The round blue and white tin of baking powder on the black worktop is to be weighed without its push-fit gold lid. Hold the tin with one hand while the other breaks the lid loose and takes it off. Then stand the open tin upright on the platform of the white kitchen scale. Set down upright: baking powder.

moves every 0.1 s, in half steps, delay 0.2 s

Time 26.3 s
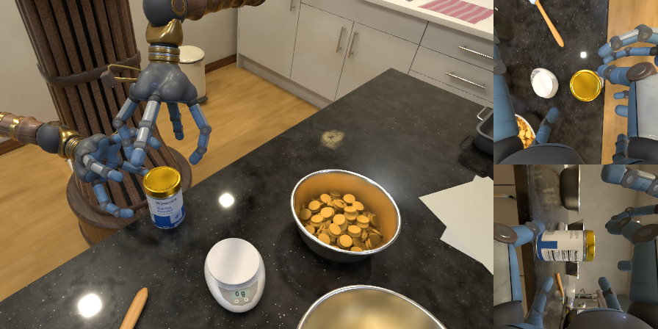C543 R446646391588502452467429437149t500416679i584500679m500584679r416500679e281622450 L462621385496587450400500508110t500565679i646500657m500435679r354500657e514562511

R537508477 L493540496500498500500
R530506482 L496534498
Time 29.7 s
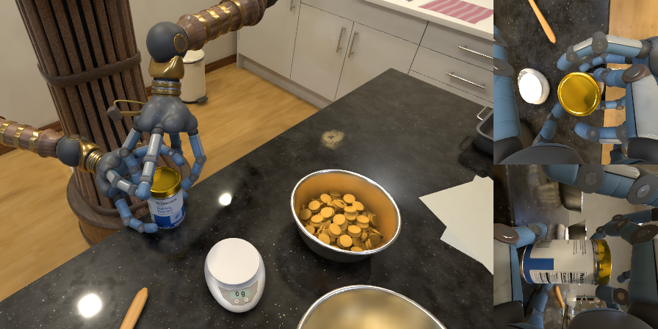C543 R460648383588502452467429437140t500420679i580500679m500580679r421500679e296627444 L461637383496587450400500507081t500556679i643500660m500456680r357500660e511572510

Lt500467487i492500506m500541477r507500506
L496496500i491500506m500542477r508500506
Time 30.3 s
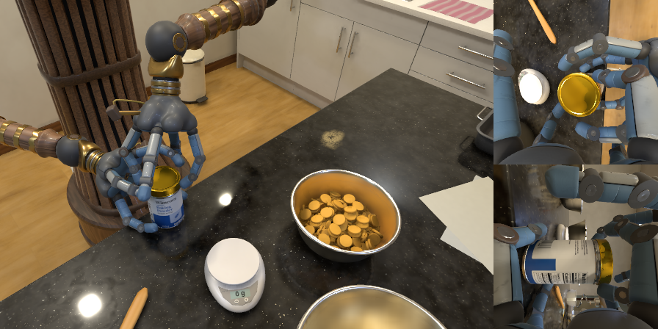C543 R460649383588502452467430437139t500421679i579500679m500580679r421500679e296627444 L461636383496587450400500507077t500554678i633500668m499457679r366500668e511571510

R496504500t500504500i501500500r505500500 L497488501i494500503
Rt500504500m500500499r505500500 Li494500503r503500501
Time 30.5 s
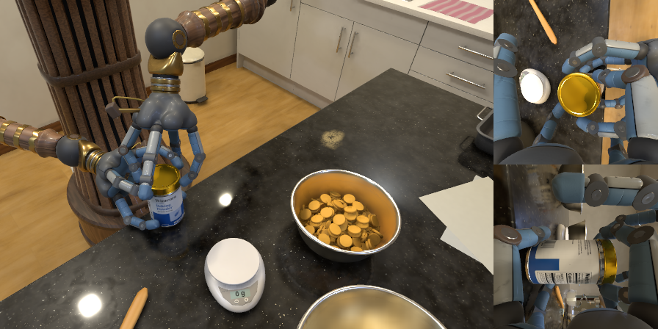C543 R460648383588502452467429437125t500427679i573500679m500572679r429500679e296627444 L461635383496587450400500507077t500554678i626500672m499457679r371500671e511571510

Rt500505500m500501500r505500500
Rt500505500m500501500r505500500 Li495500502m502542477r504500502
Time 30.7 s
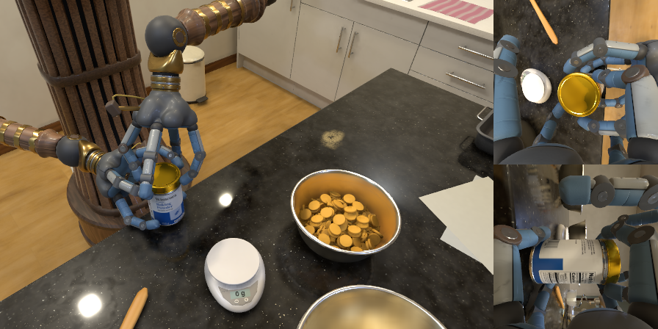C543 R460649383588502452467429437123t500429679i573500679m500572679r432500679e296627444 L461634383497587450400500507077t500554678i623500674m499457679r372500672e511570510

Rt500505500r505500500 Li495500502r506500503
R496502500t500501500i499500500m500499500r501500500
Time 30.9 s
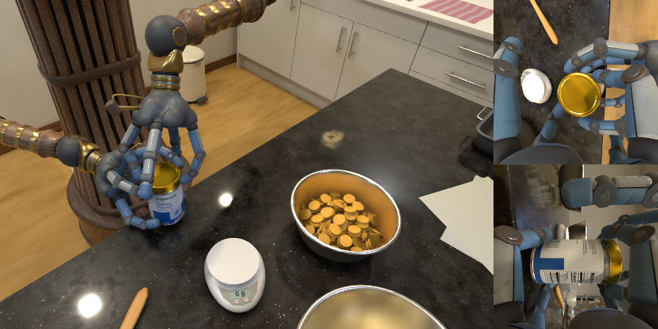C543 R460649383588502452467429437121t500432679i573500679m500572679r434500679e296627445 L461634383496587450400500507077t500554678i621500675m499457679r375500673e511570510

Rt500512498i481500498m500481498r518499497 Lr505500502
Rt500524494i463500492m500463492r535499490 Lr504500502
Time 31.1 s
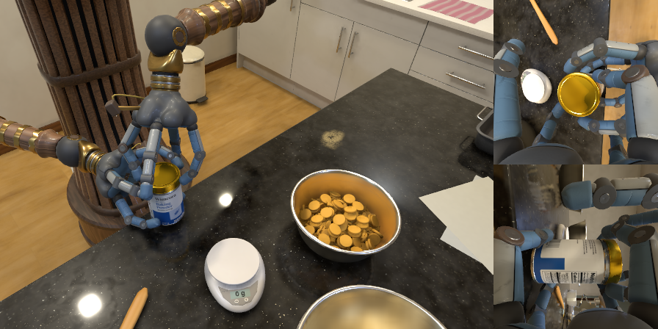C543 R460649383588502452467429437119t500434679i573500679m500573679r435501679e296627445 L461634383496587450400500507077t500554678i617500676m500457679r378500674e511570510

Rt500533491i454501487m501454487r546498484 Lr504500502
Rt500530491i466505490m504466490r543494484
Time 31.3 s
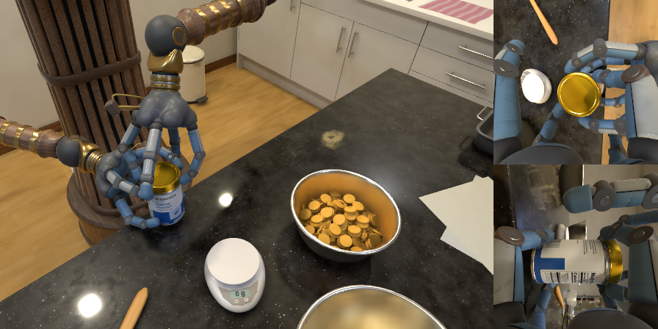C543 R460649383588502452467429437112t500436679i568498679m498567678r438502679e296627445 L461634383496587450400500507077t500554678i616500677m500457679r381500676e511570510

Rt500529491i472510492m509471492r539487486
Ri474513493m511473492r537482486
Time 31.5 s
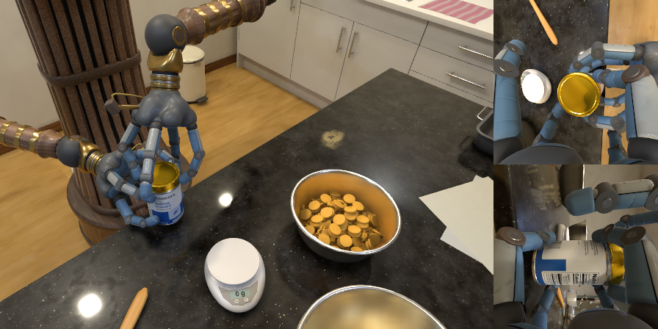C543 R460649383588502452467430437097t500440678i556492677m493556677r443509677e296627445 L461633383496587450400500507077t500554678i616500677m500457678r383500677e511570510

Ri474514493m512472492r538480486
Ri474515492r538478485
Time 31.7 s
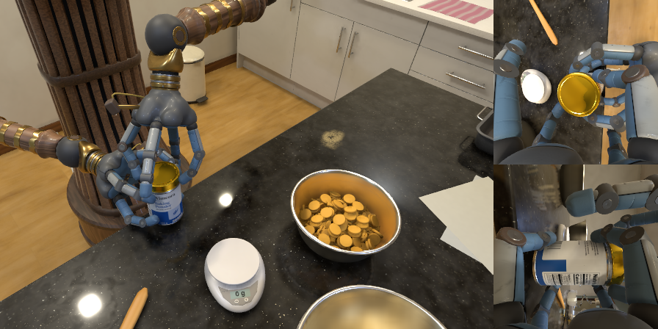C543 R460649383588502452467430437096t500440678i556492677m493556677r444510677e296627445 L461633383496587450400499507077t500554678i616500677m500457678r384500677e511570510

Rm513472492r538477485
Ri474516492r538475485
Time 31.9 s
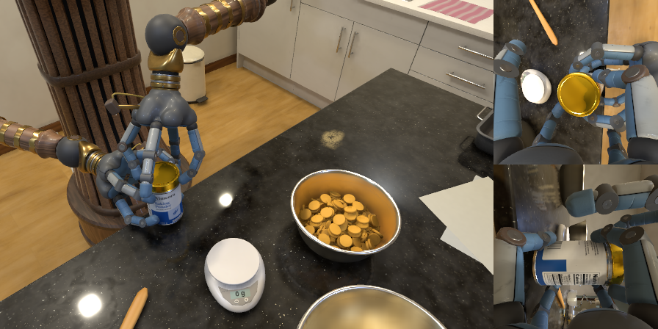C543 R460649383588502452467430437096t500440678i556492677m493556677r444509677e296627445 L461633383496587450400499507077t500554678i616500677m500457678r384500677e511570510

Rt500526492i474517492r537473485
Ri474518492m514473492r537472485 Lt500458481m500554464
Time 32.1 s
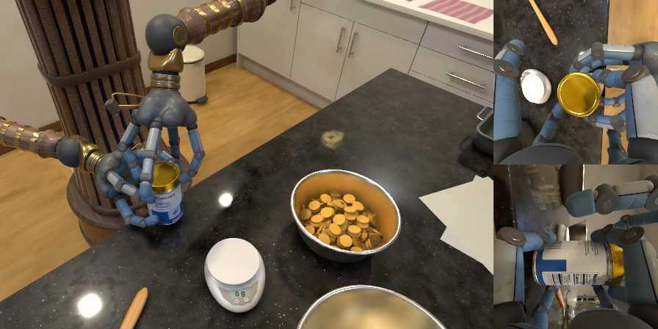C543 R460649383588502452467430437096t500440678i556493677m493556677r444509677e296627445 L461633383496587450400499507077t500554678i616500677m500457678r384500677e511570510

Ri474519492m515473492r537471484 L497498501t500456479m500557461
Ri474520491m516474492r537470484 L497494501m500557460
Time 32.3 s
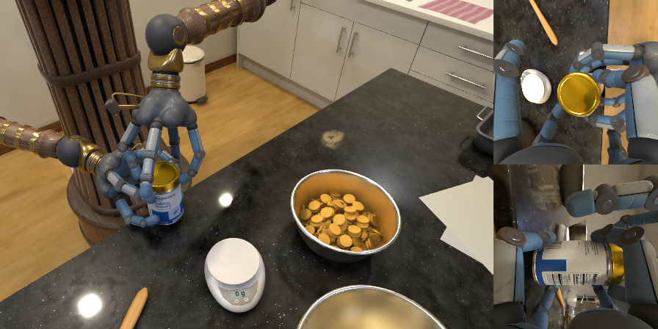C543 R460649383588502452467430437097t500440678i556493677m493556677r444508677e296627445 L461633383496587450400499507077t500554678i616500677m500457678r384500677e511570510

Rt499527492i473521491 L498490499t500456478
L497486501
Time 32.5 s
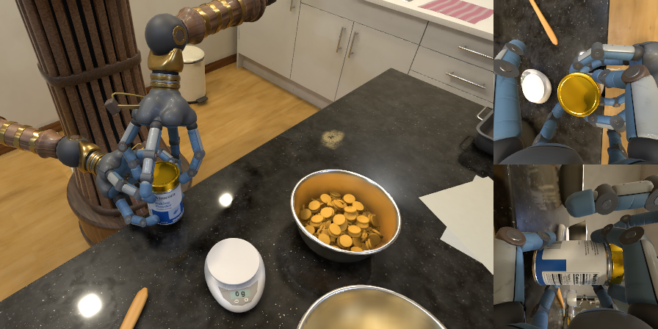C543 R460649383588502452467430437097t500440678i556493677m493556677r444508677e296627445 L461633383496587450400500507076t500553678i616500677m500457678r384500677e511570510

Rt499527492i473522491m517473491 L499480502498500499500
L499478502
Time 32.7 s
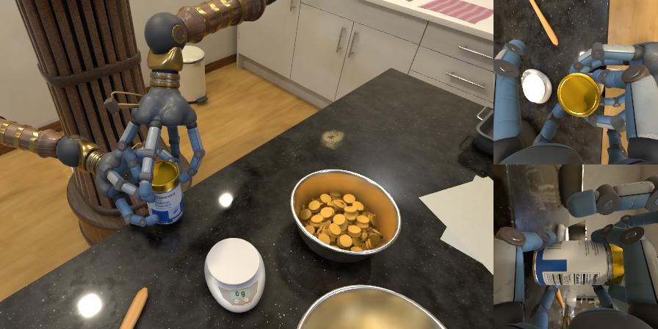C543 R460648383588502452467430437097t500440678i556493677m493556677r444509677e296627445 L461632383496587450400500507076t500553678i616500677m499457678r384500677e511569510

Rt499527492i473523491m518472491 L499476502
R496500503498500499500 L496484503
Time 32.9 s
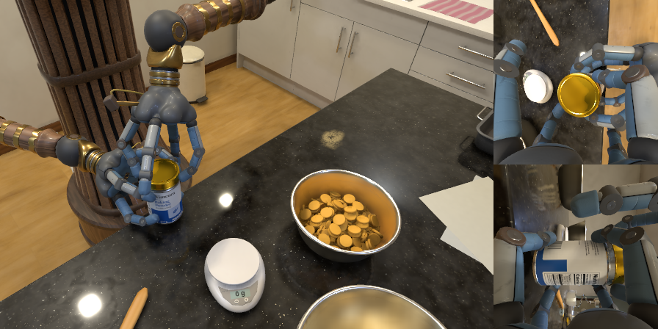C543 R459649383588502452468430437097t500440678i556493677m493556677r444509677e296627444 L461630383496586450400500508076t500553678i616500677m499457678r384500677e512569510

Rt499527492i473525491m519472491 L495484502
L495480502
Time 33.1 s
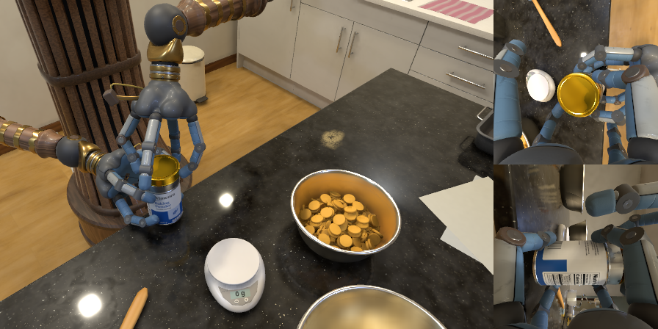C543 R460649383588502452468429437097t500440678i556493677m493556677r444509677e296627445 L461628383496586449400500507076t500553678i616500677m500457678r384500677e512567510

Rt499527492i473526490m520472490 L495474502
L495470502
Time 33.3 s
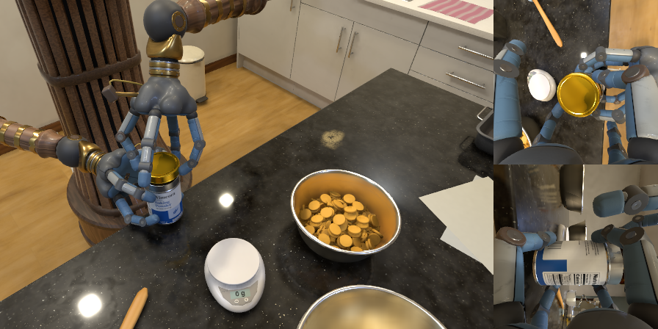C543 R460649383588502452467429437097t500440678i556494677m493556677r444509677e296627445 L461626383496586450400500507076t500553678i616500677m500457678r384500677e512566510

Rt499527492i473527490m521471490 L496468500
L496476500
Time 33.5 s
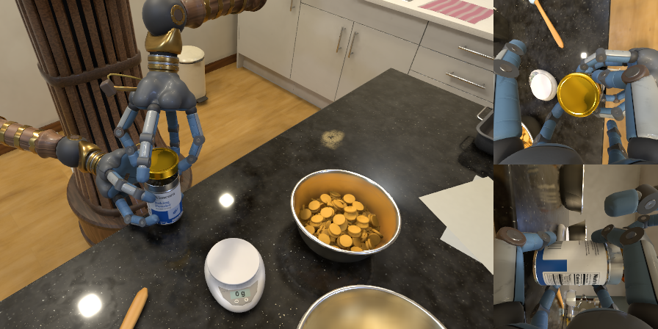C543 R459649383588501452467429438097t500440678i556494677m493556677r444509677e296627445 L461623383496586450400500508076t500553678i616500677m500457678r384500677e513564510

Rt499527492i473529489m522471490 L495490502
Rt499527492
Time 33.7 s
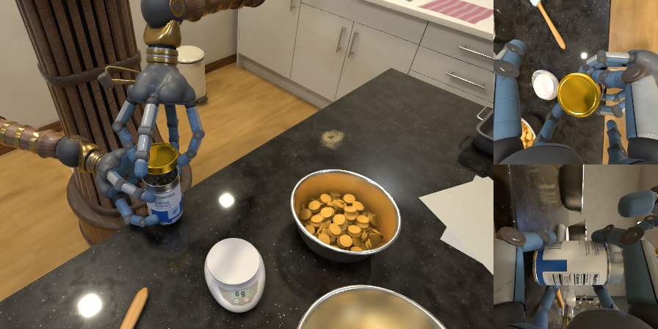C543 R459649383588501452467429438097t500440678i556494677m493556677r444509677e296627445 L461619383496586450400500507076t500553678i616500677m501457678r384500677e513562509

R496502498t499527492m523471490
Rt499527492
